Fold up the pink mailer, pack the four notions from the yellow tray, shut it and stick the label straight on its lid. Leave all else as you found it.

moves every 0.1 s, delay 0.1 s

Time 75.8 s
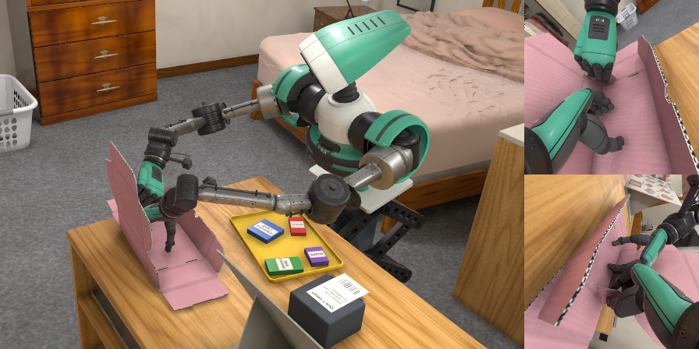C529 R434716567444577471544499410000t512541622i517552624m507545562r490543555l478541551e470697679 L451721546497600499579501439058t514488624i521416625m503416625r488415622l474415610e549683542

L494524493
R492523496 L495499493503502500500t500495501i500505500m501505500r500505500l496502499
R492525496 L496485489504507499500t501495501l497504500
L498471486505508500500t502496500i500505500m500505500r500505500l499506500
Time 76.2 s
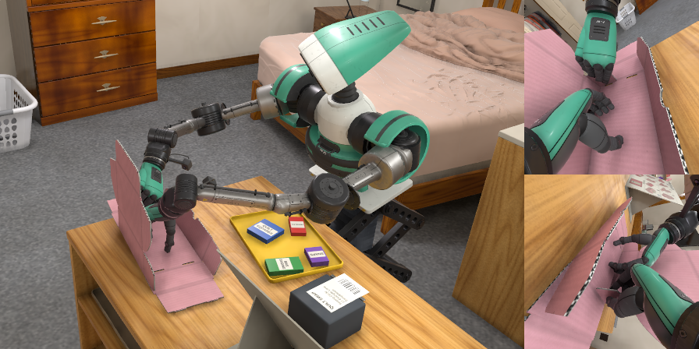C529 R433718567444578471544499410000t511540623i517552624m507546561r490543555l478541551e470697679 L451720544499600499578500437052t513485625i521418626m504418625r488418622l472415609e549682542

R497521501 L505464486503504501500t501500500i501500500m500501500r500504500l500504500
L510466482503496502500t501489498i500506499m500503499
L514476478503488503500t502478495i500512498m500506498
R497522500 L518485475503482503500t502476494i500513498m500507499
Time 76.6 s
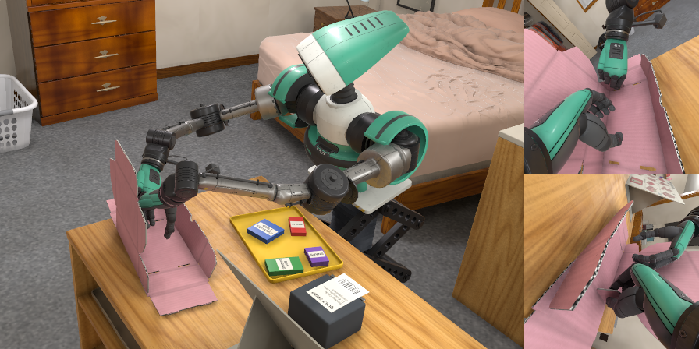C529 R433718566444578471544499410000t511540623i517552624m507546561r490543555l478541551e470697678 L453706538497600503577504437040t515478624i521424625m504422625r488422622l472421609e548675542

R497523501 L519487476503480503500t500510502i500497501m500500501e541507469
R497524501 L517490477503480504500
L513498479502481504500t499518503
L510506480502481504500
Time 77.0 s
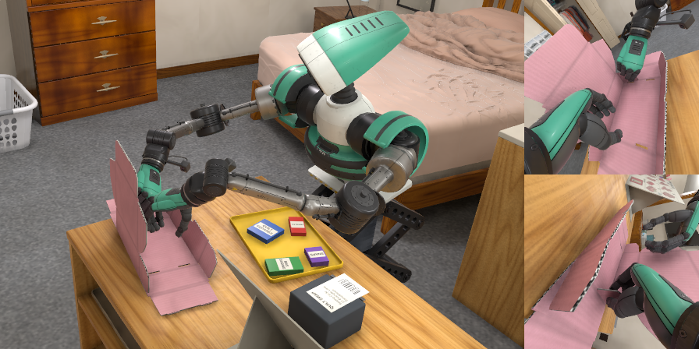C529 R433718566444577471544499410000t511540622i517552624m506546561r490543555l478541551e470697678 L461700529490599505591512461040t515479625i521425625m504424625r488423622l472421609e563678529

L508508480501480504500
R497524501 L508508480501480504500
Ri505476487 L508507481501481505500
L509507481501481505500
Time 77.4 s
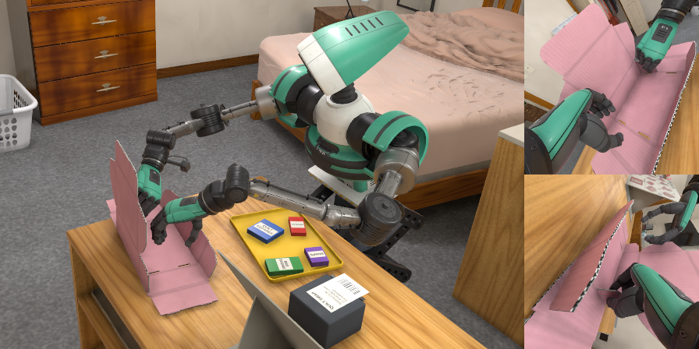C529 R433718566444577471544499410000t511540622i517552624m506546561r490543555l478541551e470697678 L465702521482598503597518487044t515483624i521424626m504424625r488423622l472421609e576681524

L509507481500480504500
L508507480500480504500
L508507481501480504500
L506507484501485503500
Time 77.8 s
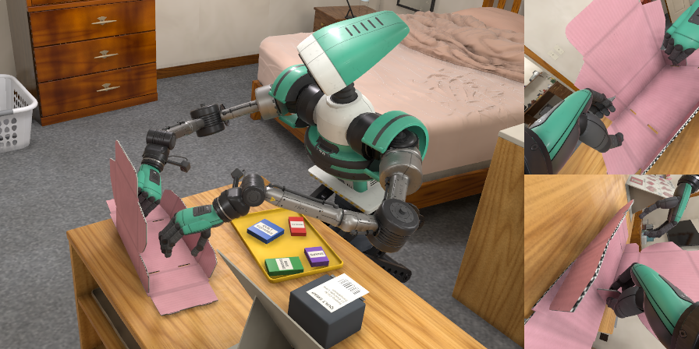C529 R433718566444578471544499410000t511540622i517552624m506546561r490543555l478541551e470697678 L470703514474597497596526514044t515483624i521424626m504424625r488423622l472421609e585683521

L501505491500492502500e508498499
hold
hold
hold
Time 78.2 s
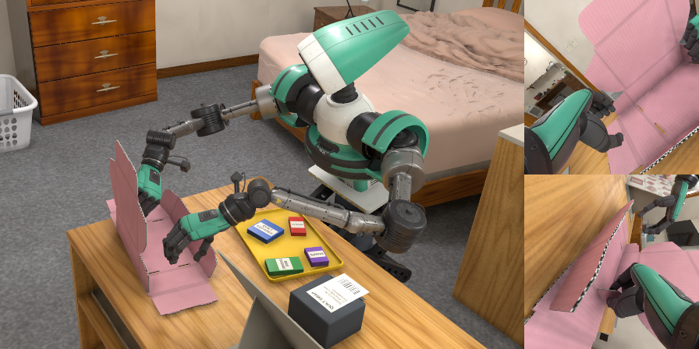C529 R433718566444577471544499410000t511540622i517552624m506546561r490543555l478541551e470697678 L471703511472596494593529525044t515483624i521424626m504424625r488423622l472421609e589683520

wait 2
L496504498
L495506497
hold
L496505498
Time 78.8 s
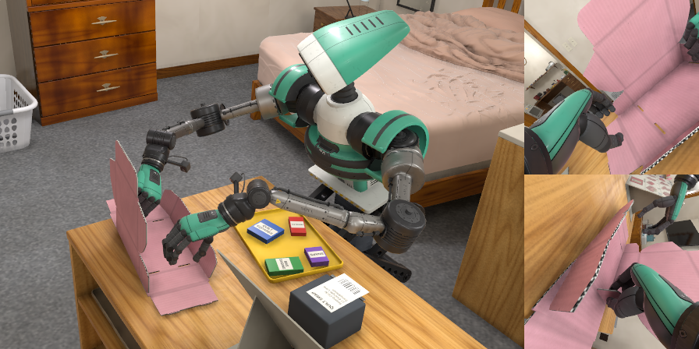C529 R433718566444577471544499410000t511540622i517552624m506546561r490543555l478541551e470697678 L471704511472596494593528524044t515483624i521424626m504424625r488423622l472421609e589683520

hold
hold
hold
L483505491500497498500
L469507483500494497500
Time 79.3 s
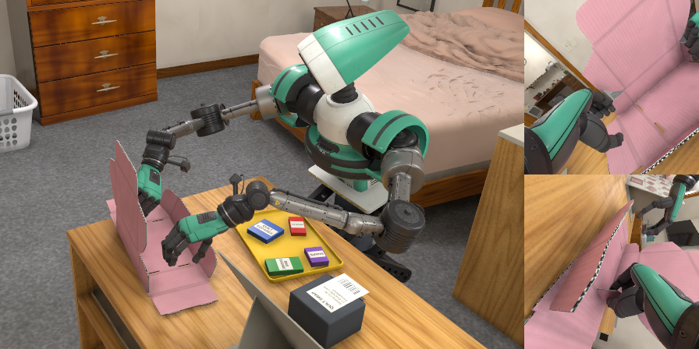C529 R433718566444577471544499410000t511540622i517552624m506546561r490543555l478541551e470697678 L470705510472596494593528524044t515483624i521424626m504424625r488423622l472421609e589684520

L460508480500493497500
R497524501 L463510481500493498500
L475522488
L489532497
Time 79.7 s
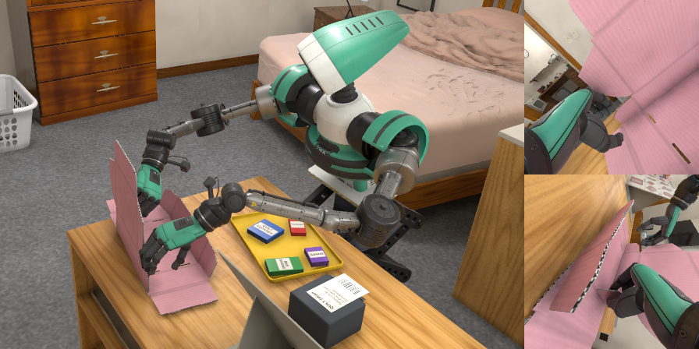C529 R433718566444577471544499410000t510540622i517552624m506546560r490543555l478541551e470697678 L458707504476597492591525532044t515483624i521424626m504424625r488423622l472421609e574683525

L507528506499503500500
L519512513499507500500e528505490
L523503518500509500500e531500489
L518503522501510499500
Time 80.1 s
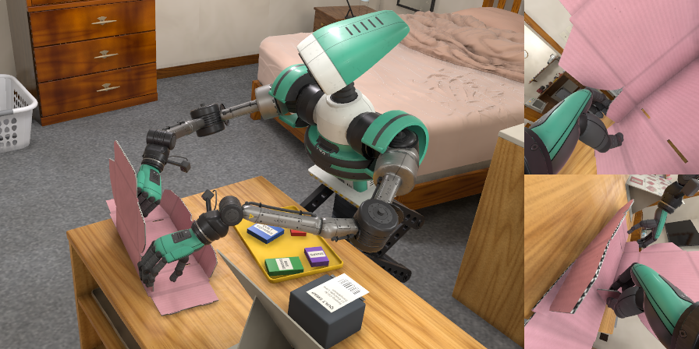C529 R433718566444577471544499410000t510540622i517551624m506546560r490543555l478541551e470697678 L460715506475597492592526529045t515483624i521422626m504424625r488423622l472421609e577687524

L510503526501511499500
L502503528500512499500i501503499
L494503527500511499500
L489502524501509498500t500503500i501499500m500497500r500498500l500497500
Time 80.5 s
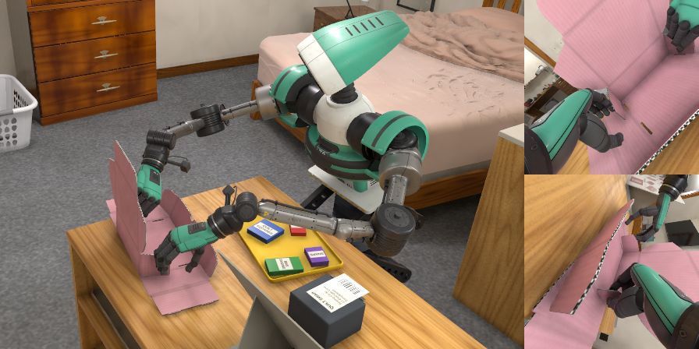C529 R433718566444577471544499410000t510540622i517552624m506546560r490543555l478541551e470697678 L466715517475597495595526515044t515483624i521423625m504424625r488423622l472421609e585687522

L495493517502502496500t500508500i501490500m500491500r500492500l500493500
R497524500 L504482507502494492500t500514500i502482500m500486500r500487500l500488499
L511475500502488490500t500512500i501481499m500488500r500488500l500490499
L513476499502487490500i501485499l500494499
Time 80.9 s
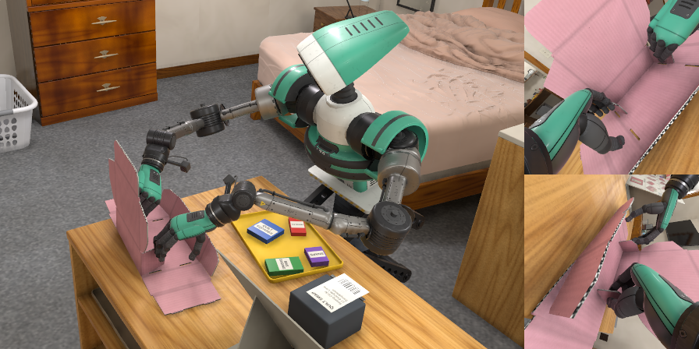C529 R433718566444577471544499410000t510540622i517551624m506546560r490543555l478541551e470698678 L466711524480598498597521513060t515490624i521416625m504415625r488415622l472413609e582685522

L519484495503487490500i500496500m500498500
L526492492503487490500i499504501
L532499489503486491500i499506501
L531501489503487492500e519492495
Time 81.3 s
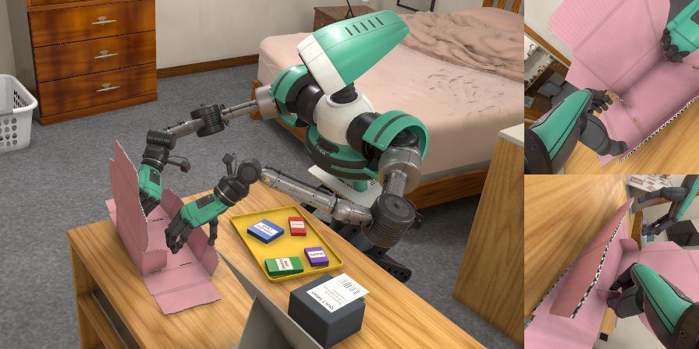C529 R433718566444577471544499410000t510540622i517551624m506546560r490543555l478541551e470698678 L476703523493600498595507531076t515498624i522404625m504409625r488408622l472407608e583680521

L520503492503491494500
Li500501500
hold
hold
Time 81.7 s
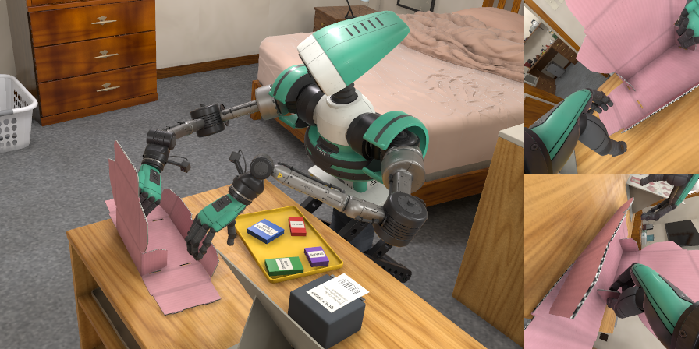C529 R433718566444577471544499410000t510540622i517551624m506546560r490543555l478541551e470698678 L486703520500600501590500544074t515498624i521408625m504409625r488408622l472407608e589678519

hold
L498516500
L499530502500499500500
L499538502
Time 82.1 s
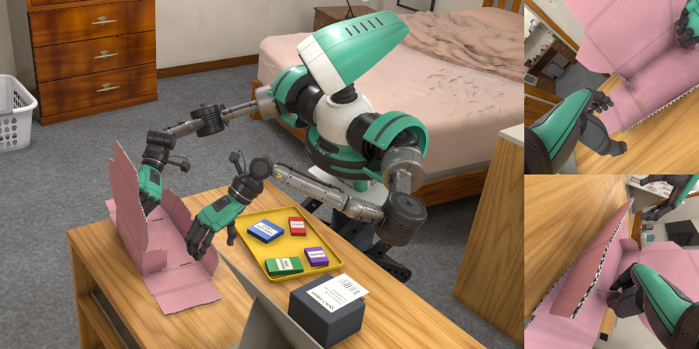C529 R433718566444577471544499410000t510540622i517551624m506546560r490543555l478541551e470698678 L486704520500600501590499543074t515498624i521409625m504409625r488408622l472407608e589678519

L496535501500498500500
L482524493
L465512484
L455505479e460497509
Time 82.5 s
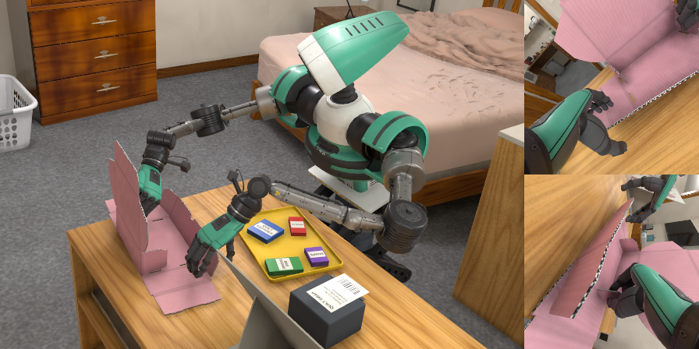C529 R433718566443577471544499410000t510540622i517551624m506546560r490543555l478541551e470698678 L484717521500600500589500545074t515498624i521409625m504409625r488408622l472407608e589683520

L454504483
L460501501
L466501521500500500500
L471500535
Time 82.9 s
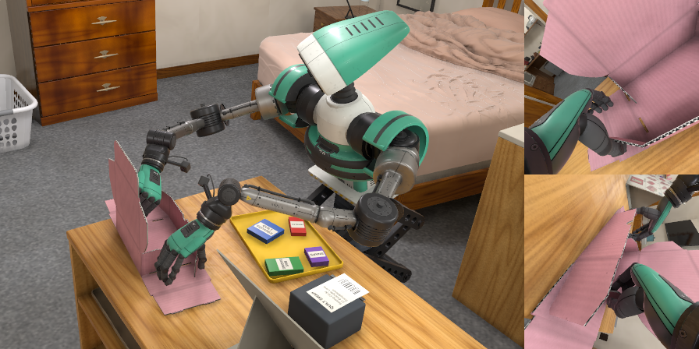C529 R433718566443577471544499410000t510540622i517551624m506546560r490543555l478541551e470697678 L468718516501600501589499545075t514498624i521409625m504409625r488408622l472407608e573682525

L475498537
L484480523t502499501
L494462503e493480501
L506462481500502500500
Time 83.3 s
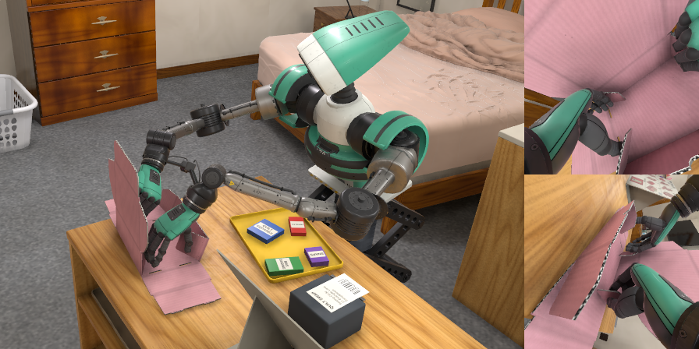C529 R433718566444577471544499410000t510540622i517551624m506546560r490543555l478541551e470698678 L460714529500600501589499545073t514497624i521409625m504410626r488408622l472407608e564682529

L515479466500504499500t502500500
L521493455500506499500t501500500
L525500453501506499500t500501500
L535506466501503498500
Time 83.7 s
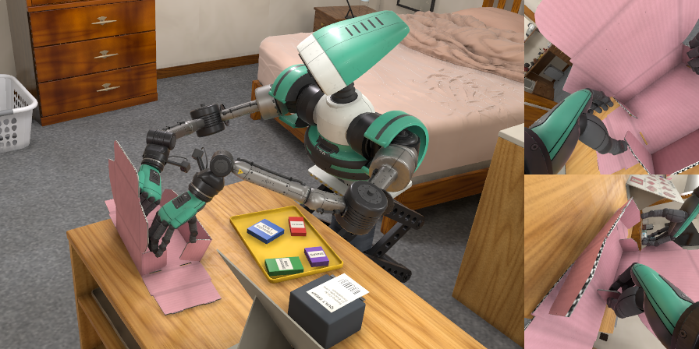C529 R433718566444577471544499410000t510540622i517551624m506546560r490543555l478541551e470698678 L465702518500600500591500541073t516497625i521409625m504409625r488408622l472407608e569676526

L544508483502500497500e543503486
L551510494502498496500e548502487
L553510496502497495500e549501491
L553511497503497495500e549501494
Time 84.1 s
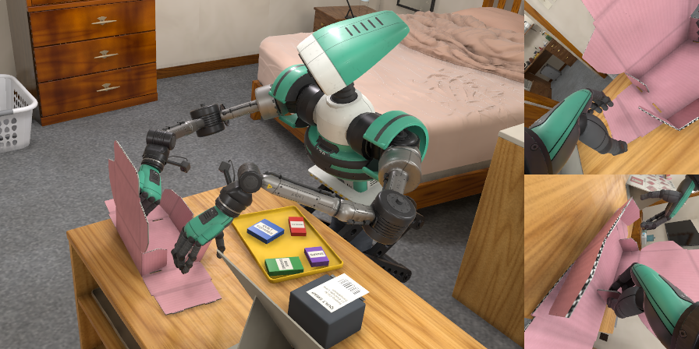C529 R433718566444577471544499410000t510540622i517551624m506546560r490543555l478541551e470698678 L483704509503600502592496539074t516498625i521409625m504409625r488408622l472407608e585678520

L552513497503497494500
L546524497504498493500
L535532497504499492500
L519526498
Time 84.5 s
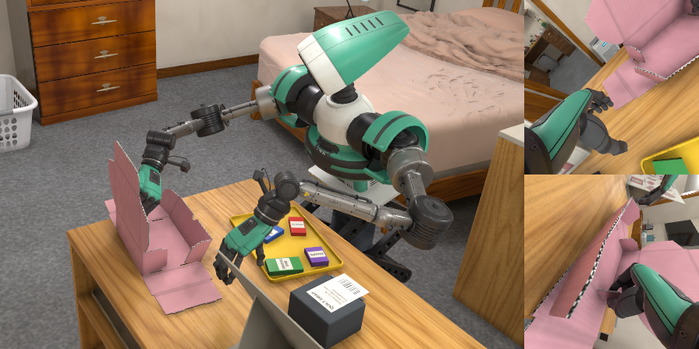C529 R433718566444577471544499410000t510540622i517551624m506546560r490543555l478541551e470698678 L505709507510599505590489543074t516498625i521409625m504409625r488408622l472407608e604678518

hold
hold
hold
L497503498
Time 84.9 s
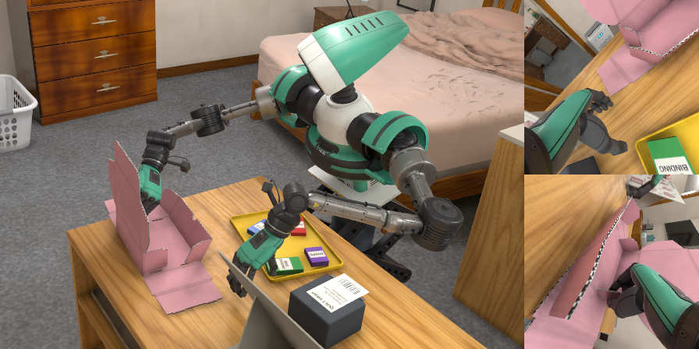C529 R433718566444577471544499410000t510540622i517551624m506546560r490543555l478541551e470698678 L511715507514599507589484542074t516498625i521409625m504409625r488408622l472407608e609679519

Li500499500
Lt514491501i500491498m500496500
Lt543468495i502475492m500485500r499490499l499497499
Lt555442478i504463484m500460493r498479496l495488494
Lt537426460i505462477m500452484r496460485l492481489
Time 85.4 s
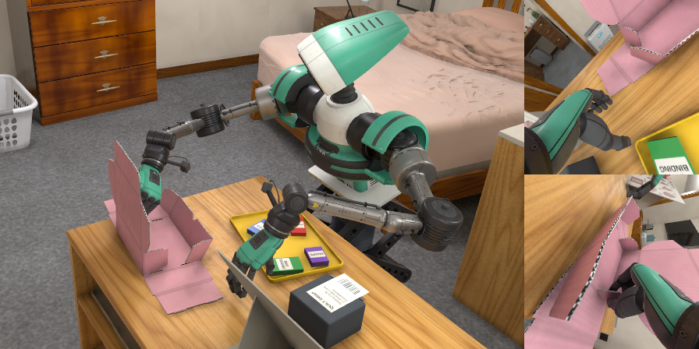C529 R433718566444577471544499410000t510540622i517551624m506546560r490543555l478541551e470698678 L511715507514599507589484542073t534488626i522398623m504403626r488405622l472406608e609679519

Lt502430455i503478485m500459479r496464483l490478483
Lt484454469i501490492m500478484r497476485l492480482
Lt483477484i501494494m501494495r499490492l496492492
Lt491495499i501500500m501508506r499496496l499497497
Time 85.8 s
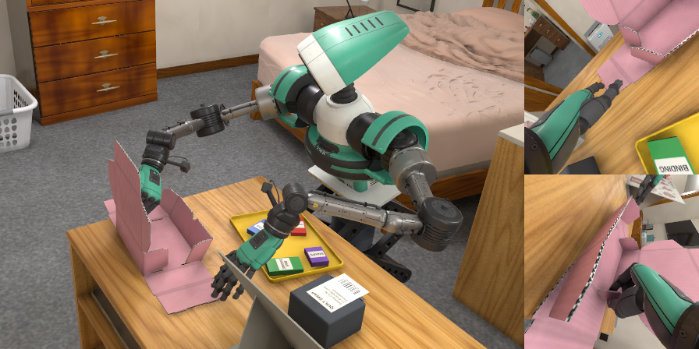C529 R433718566444577471544499410000t509540622i517551624m506546560r490543555l478541551e470698678 L511715507514599507589484542033t567404578i526361602m504350606r483363605l462383592e609679519

Lt494507510i502509508m500551522r501524515l501509507
Lt490515517i502523518m500597499r505578513l506545517
Lt482520516i502526518m501594457r507600473l514577494
Lt479516510i501519511m502555443r505570444l515569460
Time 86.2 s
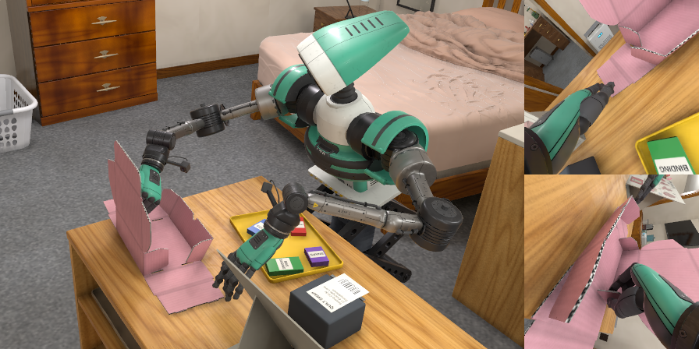C529 R433718566444577471544499410000t509540622i517551624m506546560r490543555l478541551e470698678 L511715507514599507589484542002t553405585i528370610m503406626r485393620l463396600e609679519

Lt486509503i500510505r502524447l517533454
Lt493503500m500501488
Lt499503501m500500493r500499492l500500492
L497503499i500501500m500499495l500500496
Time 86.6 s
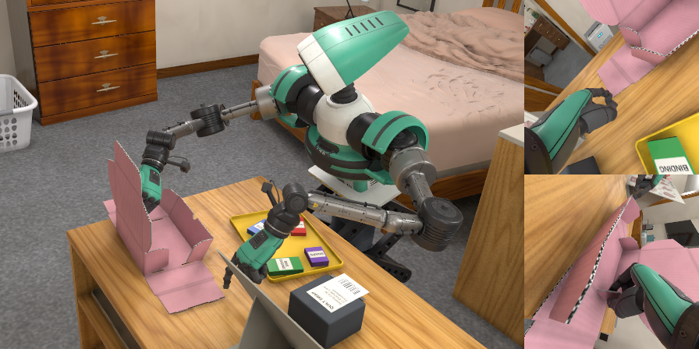C529 R433718566444577471544499410000t509540622i517551624m506546560r490543555l478541551e470698678 L511715507514599507589484543000t533420594i529389621m505461569r490463561l479464560e609679519

L498509503501499499500t500502501l500500498
L498514506501498499500t500501500l500500498
L498512505500498500500
L498505501500499500500
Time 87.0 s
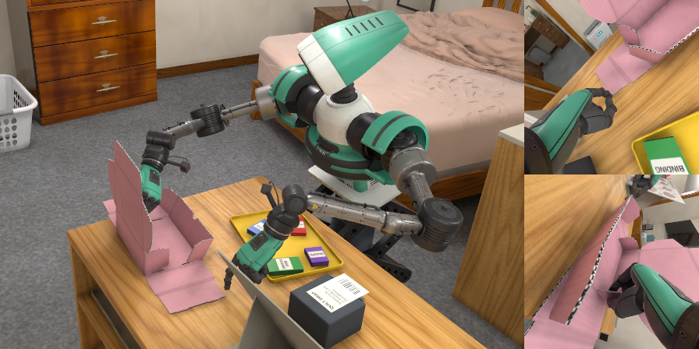C529 R433718566444577471544499410000t509540622i517551624m506546560r490543555l478541551e470698678 L511718508515599508588483544000t533422595i529390621m505460564r490462559l478464556e609680519

Ll500499499
hold
hold
hold
hold
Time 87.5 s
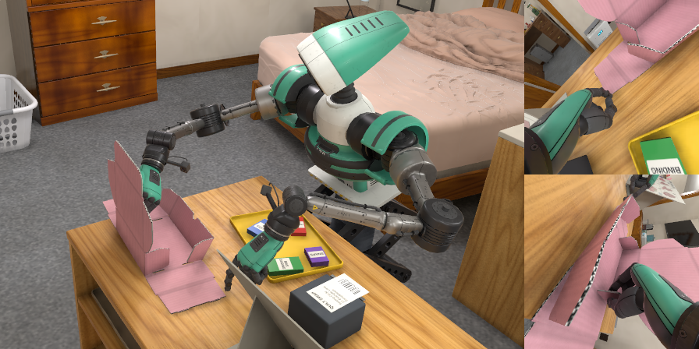C529 R433718566444577471544499410000t509540622i517551624m506546560r490543555l478541551e470698678 L511718509514599508588484544000t533422595i529390621m505460564r490462559l478463555e609680519

hold
L497501499
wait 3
L497504498
L497506498
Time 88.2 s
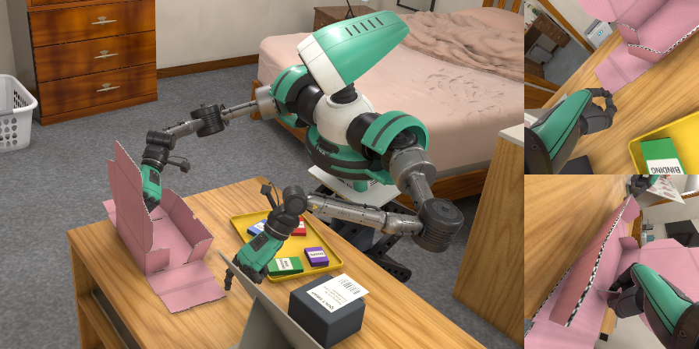C529 R433718566444577471544499410000t509540622i517551624m506546560r490543555l478541551e470698678 L511718509514599508588484544000t533422595i529390621m505460564r490462559l478463555e609680519

L498508498
L498509499
L498509499
L497508498
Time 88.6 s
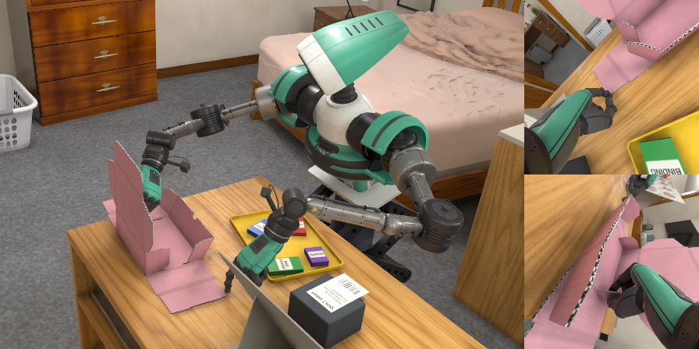C529 R433718566444577471544499410000t509540622i517551624m506546560r490543555l478541551e470698678 L511720509514599508588484544000t533422595i529390621m505460564r490462559l478463555e610681519

L497502499
L498502498
hold
hold
